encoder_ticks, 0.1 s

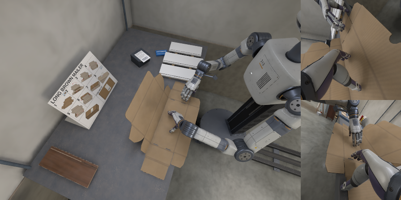R joints 6 23 -20 127 39 -71 -5, 446 -76 26, 11 23 -97, 72 65 24, 96, tips 15 -12 123, 21 105 124, 4 106 125, -12 107 121, -28 103 103. L joints 35 21 -24 87 64 -79 -89, 610 115 19, 49 -9 -87, 24 97 3, 96, tips 15 12 123, 21 -104 125, 4 -106 126, -13 -107 122, -28 -104 102. Torso joints 651. Base. Camera 779 490 982, -4 -50 -86, -100 9 0
2111,2309,1824,3488,2489,1240,1990,96,15,-12,123,21,105,124,4,106,125,-12,107,121,-28,103,103,2446,2287,1773,3036,2778,1147,1037,96,15,12,123,21,-104,125,4,-106,126,-13,-107,122,-28,-104,102,651,0,0,2048

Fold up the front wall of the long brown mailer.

2117,2313,1827,3471,2500,1248,1980,96,16,-13,123,21,105,124,4,106,125,-13,107,122,-28,104,102,2445,2286,1771,3031,2776,1151,1034,96,15,12,123,21,-105,125,4,-106,126,-13,-107,122,-28,-104,102,651,0,0,2048
